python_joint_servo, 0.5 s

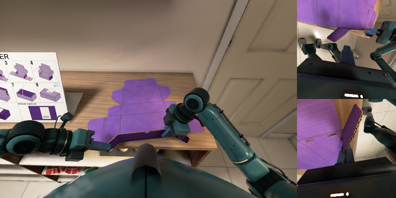R joints 20 20 -32 114 49 -103 133, 366 -70 36, -3 38 -93, -99 -11 -1, 3. L joints 54 79 -88 139 76 -31 56, 290 136 90, 17 -68 -71, -3 -72 69, 0. Torso joints 460. Base. Head -1 48. Camera 107 -1 526, 67 -1 -74, -1 -100 0
right.servo_j([0.344, 0.350, -0.560, 1.994, 0.855, -1.803, 2.316])
right.gripper.move(0.003)
left.servo_j([0.947, 1.370, -1.536, 2.423, 1.324, -0.543, 0.984])
left.gripper.move(0.000)
torso.move(0.460)
base.move(0.000, 0.000, 0.000)
head.move(-0.014, 0.833)

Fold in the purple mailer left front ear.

right.servo_j([0.342, 0.365, -0.569, 1.987, 0.862, -1.783, 2.314])
right.gripper.move(0.000)
left.servo_j([0.875, 1.319, -1.596, 2.285, 1.345, -0.438, 0.849])
head.move(-0.016, 0.833)
